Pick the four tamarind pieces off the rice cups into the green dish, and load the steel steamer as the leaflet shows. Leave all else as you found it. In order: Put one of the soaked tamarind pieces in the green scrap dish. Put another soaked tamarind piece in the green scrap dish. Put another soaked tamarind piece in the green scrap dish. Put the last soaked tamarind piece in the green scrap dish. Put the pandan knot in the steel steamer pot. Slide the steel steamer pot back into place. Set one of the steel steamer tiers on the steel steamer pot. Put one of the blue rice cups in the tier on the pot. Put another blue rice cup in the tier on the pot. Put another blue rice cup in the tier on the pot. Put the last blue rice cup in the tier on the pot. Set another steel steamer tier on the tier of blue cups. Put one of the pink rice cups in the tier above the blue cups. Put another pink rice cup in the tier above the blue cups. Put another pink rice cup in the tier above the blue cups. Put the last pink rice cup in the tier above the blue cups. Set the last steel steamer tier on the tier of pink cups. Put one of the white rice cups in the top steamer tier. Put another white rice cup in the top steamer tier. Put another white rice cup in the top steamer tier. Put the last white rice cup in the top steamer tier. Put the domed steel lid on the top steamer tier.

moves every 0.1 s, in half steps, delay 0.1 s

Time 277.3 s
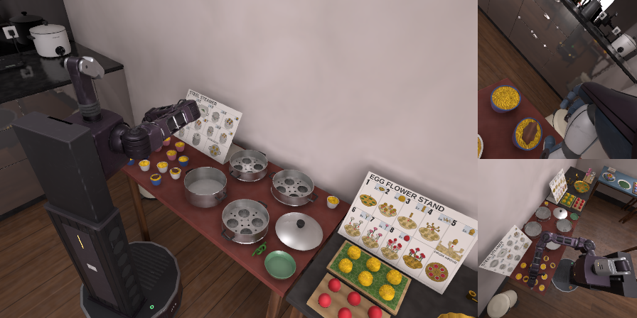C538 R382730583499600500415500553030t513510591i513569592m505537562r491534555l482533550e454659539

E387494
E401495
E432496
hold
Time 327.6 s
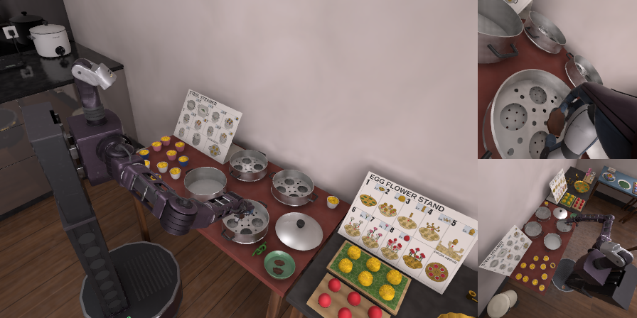C538 R516735456500600500555500583024t513512591i514561592m505537558r492534552l482534547e466660392

R570506428500538498500e506496503
R570506428498538498500
R569508430498538498500
R567510429500538500500
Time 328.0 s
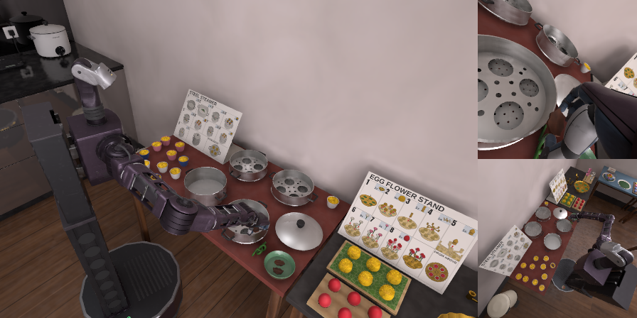C538 R531736440500600500576500565024t513512591i514561592m505537558r492534552l482534547e466660392

R567510431500538500500
R560512436498534498500
R550514449498528498500
R538516461498522498500
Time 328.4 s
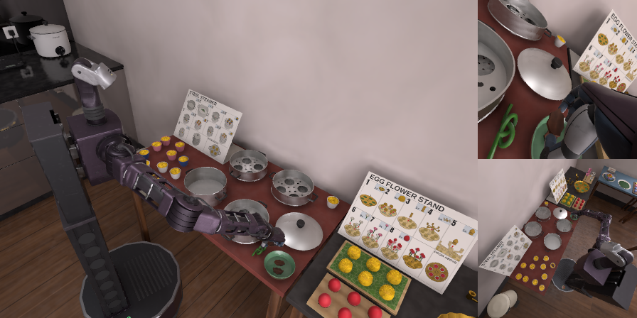C538 R546739426500600500591500542024t513512591i514561592m505537558r492534552l482534547e470662396

R519510481498514498500
hold
R498498502
hold
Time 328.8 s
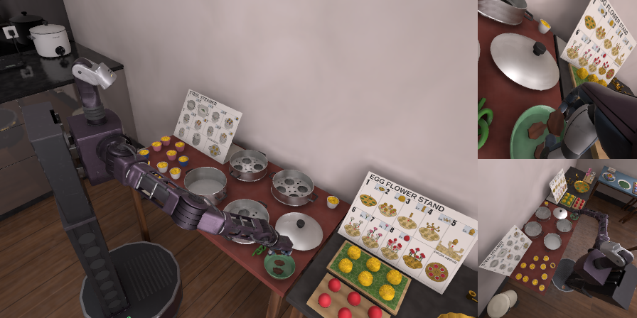C538 R551741420501600500595499532024t513512591i514561592m505537558r492534552l482534547e472664400

R497502504
R496522501
R496542501
R496550501
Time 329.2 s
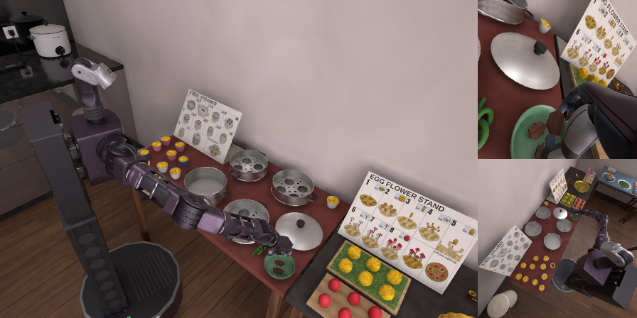C538 R551742420501600500595499532024t513512591i514561592m505537558r492534552l482534547e473665400

R496548501
R498536502500500500500
R498526502
R498516502
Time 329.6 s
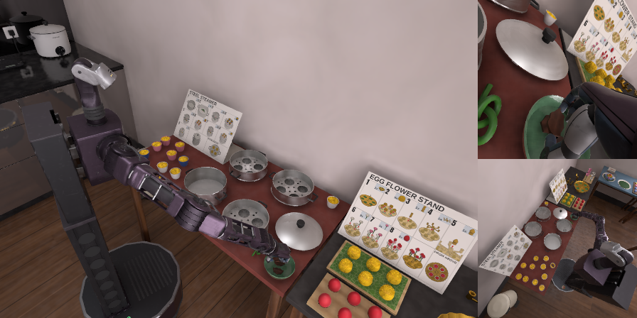C538 R551753420501600500595500532024t513512591i514561592m505537558r492534552l482534547e474672404

R496508501
R496502501
hold
R498498502
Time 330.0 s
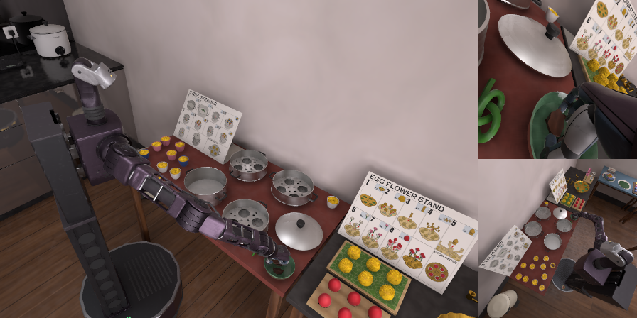C538 R551756420501600500595500532024t513512591i514561592m505537558r492534552l482534547e474674406

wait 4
R495496503
hold
R498496502
hold
